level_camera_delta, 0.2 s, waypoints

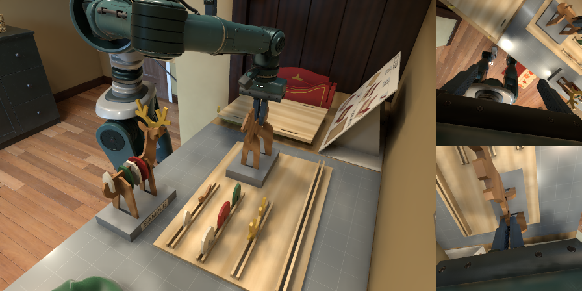R 119 372 685, -1 100 0, -90 -1 44, 5. L -17 169 898, 0 100 0, -8 0 -100, 110. Base. Camera 543, 1 56 83, 100 -2 0

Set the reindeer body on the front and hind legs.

R500525500499500499495 B500500500
